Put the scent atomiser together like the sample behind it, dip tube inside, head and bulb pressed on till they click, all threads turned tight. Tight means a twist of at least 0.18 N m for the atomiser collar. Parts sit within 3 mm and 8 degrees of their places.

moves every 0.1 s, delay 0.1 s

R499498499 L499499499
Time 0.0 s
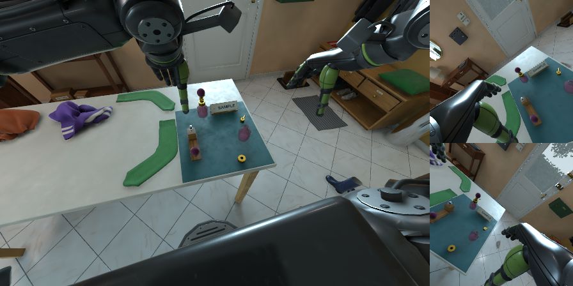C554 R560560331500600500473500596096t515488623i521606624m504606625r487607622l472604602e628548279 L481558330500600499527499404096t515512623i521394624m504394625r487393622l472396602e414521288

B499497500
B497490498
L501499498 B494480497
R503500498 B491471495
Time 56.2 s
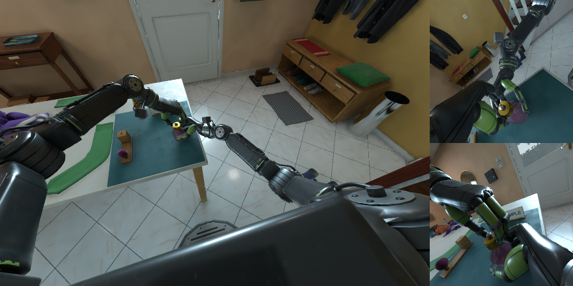C554 R459631359412540475470492595045t516514624i520574625m504575625r488575621l472571609e561617293 L462619359500600501404500472021t508470623i524432625m506437625r490457556l478458551e407564287

hold
Lt505486496m500505498
L500499499500500500500
Lt505485496i498512497
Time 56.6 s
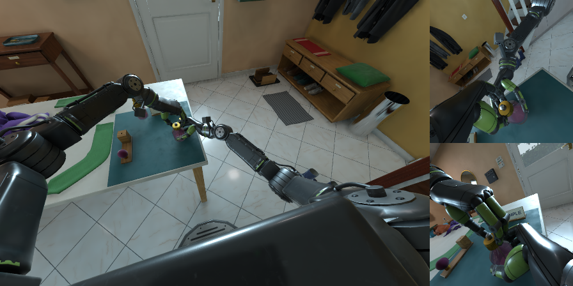C554 R459630359412540475470492595045t515514624i521573625m505575625r488575621l472571609e561617293 L462619359500600500404500472021t509470623i525432625m507437624r490457556l478458551e407564287

hold
Lt506486496
Lt505488497i498511497m500504499
Rt501541487m500488497r500495499 L501499498500501500500t502495499i499505499m500502500
L501499497500502500500t499500500i500499500m500499500
L501499497500503500500t500502500i500497500m500497500
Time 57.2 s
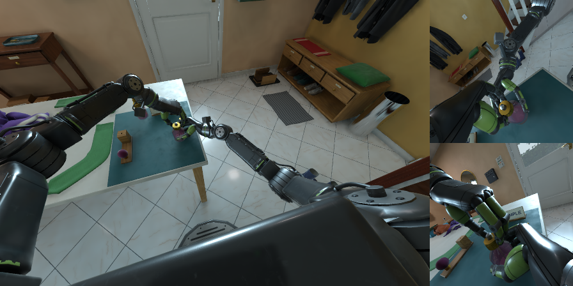C554 R459630359412540475470493595045t515514624i521573625m505575625r488575621l472571609e561617293 L462619359500600500404500473022t510471623i524432626m507437625r490457556l478458551e408564287

Rt501542487 L500499497500503500500t500504500i500495500m500495500
L500489498t503508501i500494500m500492500r500500503l500501503
L500477498t504508501i500497500m500492500r500501504
L500476499500496500500t504505501i499500500r500502507l501502506
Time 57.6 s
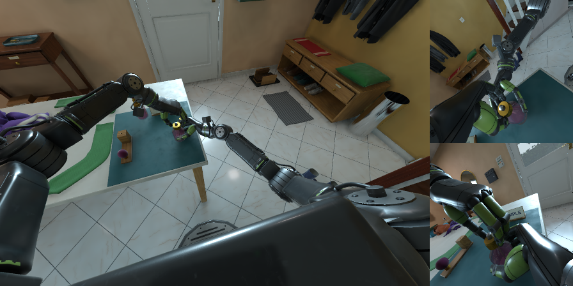C554 R459630359412540475470493595045t515514624i521574625m504575625r488575621l472571609e561617293 L462617358500600500403500476032t510475624i525426626m506430625r490457557l478458551e408564288

L500484500500490500500m500499500l500501503
L499491501500486500500r499500503l500500503
L497493502501483500500r500500502l500500502
L495496503501482500500r500500502
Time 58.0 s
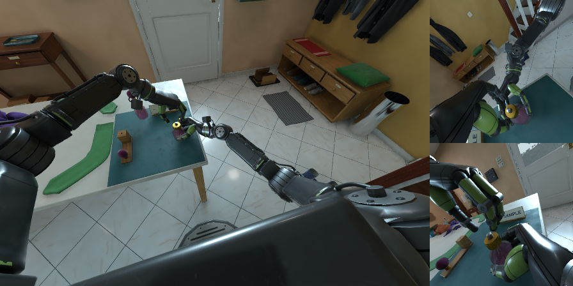C554 R459631359412540475470493595045t515514624i521574625m504575625r488575621l472571609e561617293 L461610359500600500407500464039t514480625i524426626m506426625r490459563l478460557e405560286

L494498503501482499500e490492494
L495501504501482499500t501500500r500501501l501500501
L495502504501482500500
L495503503500482500500r500500501l500501501
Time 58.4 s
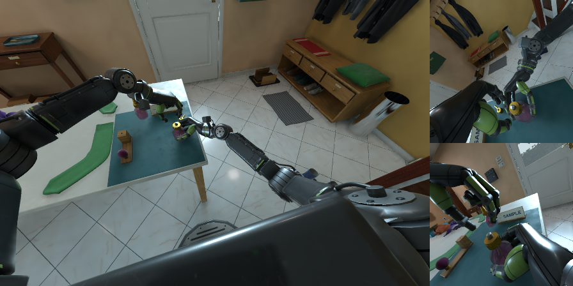C554 R459631359412540475470493595045t515514624i521574625m504575625r488575621l472571609e561617293 L459609361500600501420500439039t514480625i524426626m506426625r490459565l478460558e400557283

Rt501543486m501487496 L495502503501482500500l500501501
L495503504501482500500
L496504503501482499500
L496504503501482499500
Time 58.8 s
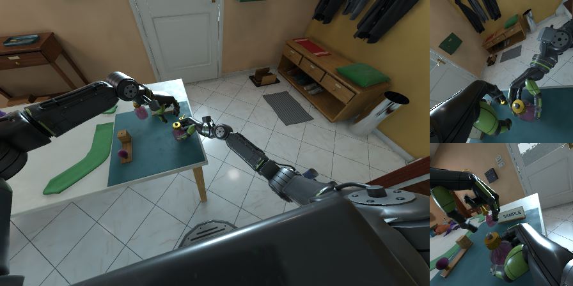C554 R459631359412540475470493595045t515514624i521574625m505575625r488575621l472571609e561617293 L457611363499600502440501420039t515480625i524426626m506426625r490460566l479461560e398555282

L495504503500482500500
L496503503500482500500
L496504503501482500500
L496504503501482500500
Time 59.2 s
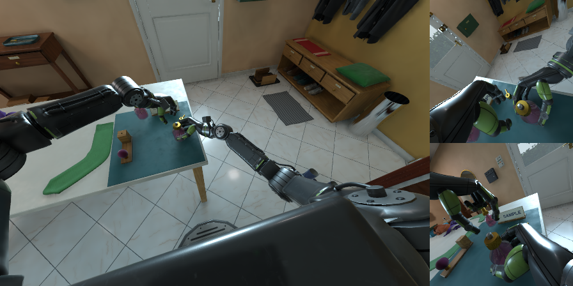C554 R459631359412540475470493595045t515514624i521574625m505575625r488575621l472571609e561617293 L454613365499600502465501406039t515480625i524426626m506426625r490460566l479461560e398555282

L496504503500482500500e507500506
L496504503500482500500e507501505
L496504503501482500500e507501505
L496504503501482500500
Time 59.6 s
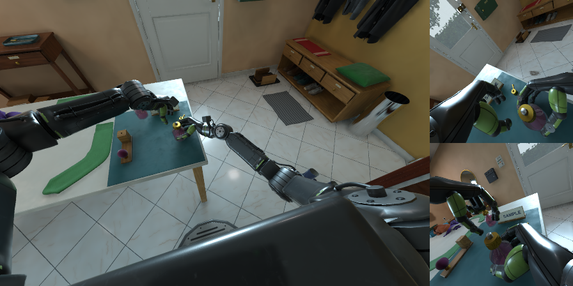C554 R459631359412540475470493595045t515514624i521574625m505575625r488575621l472571609e561617293 L452615367498600502492502400039t515480625i524426626m506426625r490460566l479461560e400556284

Rt501540488i499481495m500488497 L495505503500482500500
Rt502543486i499479495m499487497 L496503503501482500500
L496504503501482500500
L496504503501482500500
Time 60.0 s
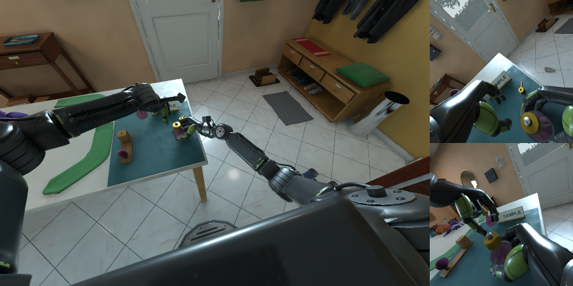C554 R459630359412540475470493595045t515514624i521574625m505575625r488575621l472571609e561617293 L450618368498600502520503402039t515480625i524426626m506426625r490460566l479461560e404557287

L495503503501482500500
L495503503500482500500
Rt501541487i499480494m501487496 L495504503500482500500
L496504504501482500500e517502509
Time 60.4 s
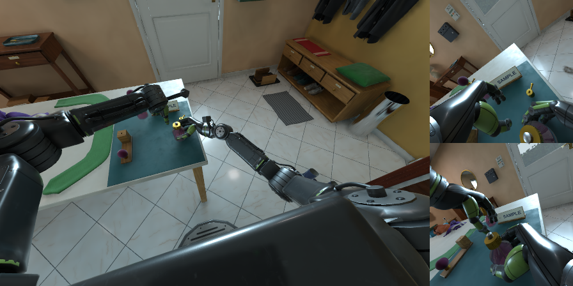C554 R459630359412540475470493595045t515515624i521574625m504576625r488576621l472571609e561617293 L448620370497600502546503411039t515480625i524426626m506426625r490460566l479461560e409559290

L496504504501482500500e518500509
Rt502543486i499479494 L495503503501482500500e518503508
Rt502544485i499478494m500486496 L495503503501482500500
L495503503501482500500
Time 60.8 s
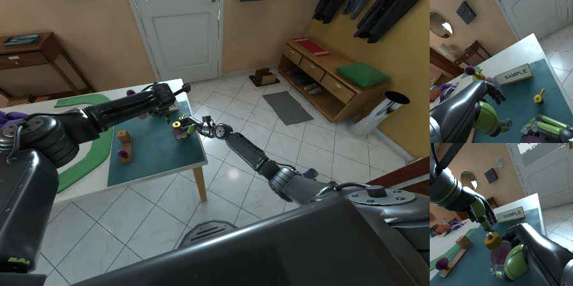C554 R459630359412540475470493595045t515515624i521574625m505575625r488576621l472571609e561617293 L446622372497600502569504428039t515480625i524426626m506426625r490460566l479461560e417560293

L495504503501482500500
L495504503501482500500
L496503503501483500500
L497501502500489500500
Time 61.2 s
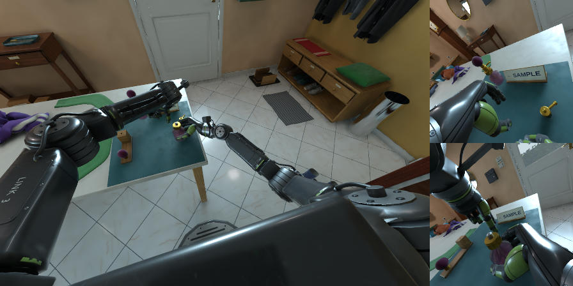C554 R459630359412540475470493595045t515515624i520574625m504575625r488576621l472571609e561617293 L443625374496600502586504450039t515480625i524426626m506426625r490460566l479461560e425563296

L499500500500496500500
hold
hold
hold
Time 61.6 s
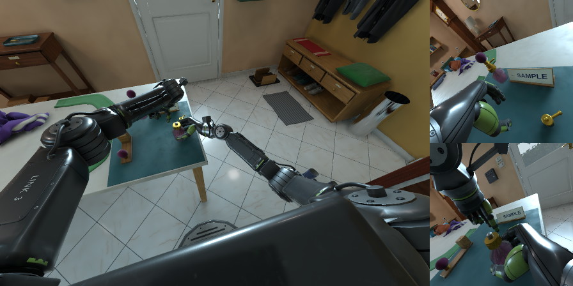C554 R459630359412540475470493595045t515515624i520574625m504575625r488576621l472571609e561617293 L443625374496600502591504459039t515480625i524426626m506426625r490460566l479461560e430564297

R499500498 B500499500
R497500497 B501497500
R495500496 B501495500
R494500495 B502493500
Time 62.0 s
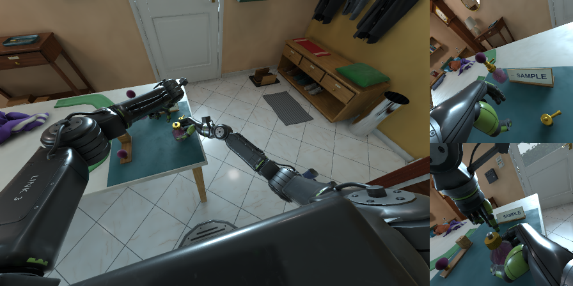C554 R458630359412540475470493595045t515515624i520574625m504575625r488576621l472571609e561617293 L443625375496600502591504459039t515480625i524426626m506426625r490460566l479461560e430564297

R492500494 B502491500
R490500493 B503489500
R489500492 B503488500
R488500491 B504487500
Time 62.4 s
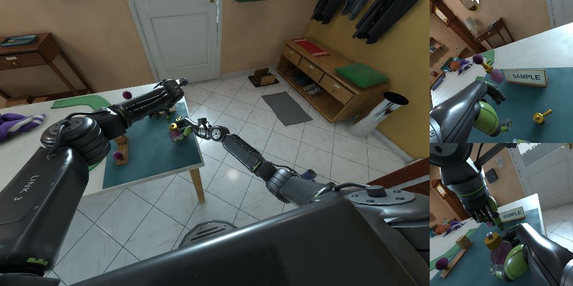C554 R455630356412540475470492595045t515515624i520574625m504575625r488576621l472571609e558617292 L443625375496600502591504459039t515480625i524426626m506426625r490460566l479461560e429564297

R487500491 B504486500
R486500491 B504485500
R486500491 B503485500
R487500490 B503485500
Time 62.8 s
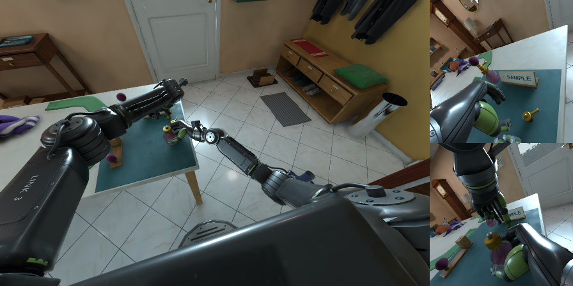C554 R449630353412540475470492595045t515515624i520574625m504575625r488575621l472571609e554618291 L443625374496600502591504459039t515480625i524426626m506426625r490460566l479461560e429564297

R487500491 B504486500
R488500491 B504487500
R489501492 L499499499 B503488500
R490501493 B502490500
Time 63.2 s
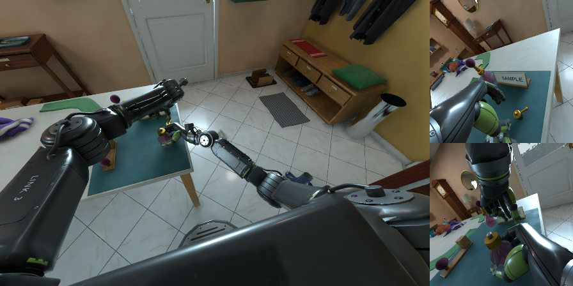C554 R444630350412540475470492595045t515515624i520574625m504575625r488576621l472571609e550619289 L443625374496600502591504459039t515480625i524426626m506426625r490460566l479461560e429564297

R492500494 B502492500
R493500495 B502493500
R495501496 B501495500
hold
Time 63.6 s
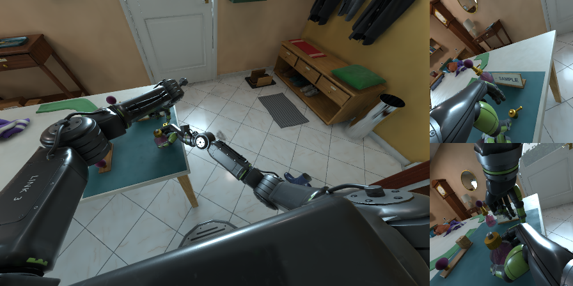C554 R440630348412540475470492595045t515515624i520574625m504575625r488576621l472571609e548620288 L443625374496600502591504459039t515480625i524426626m506426625r490460566l479461560e429564297

Rt501543485
hold
hold
hold
